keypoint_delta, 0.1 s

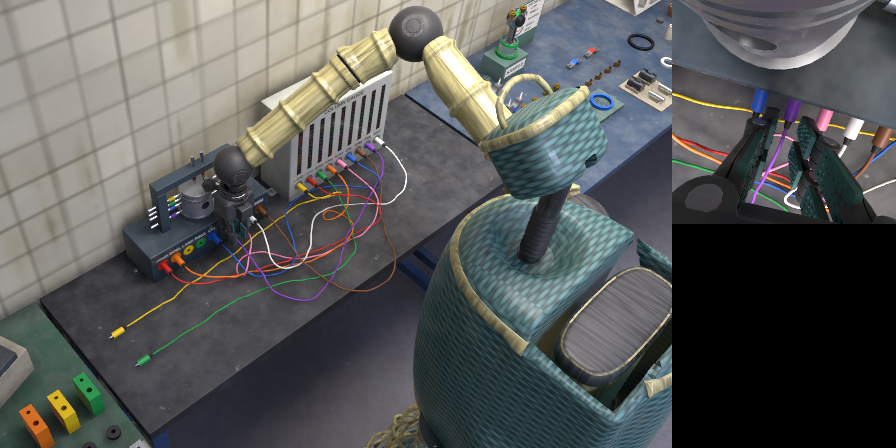R -145 1417 1230, -2 100 3, 73 -1 68, 23. Base. Camera 2312, 5 74 67, 100 -7 0

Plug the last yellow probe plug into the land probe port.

R483477473492499480504499517 B500500500
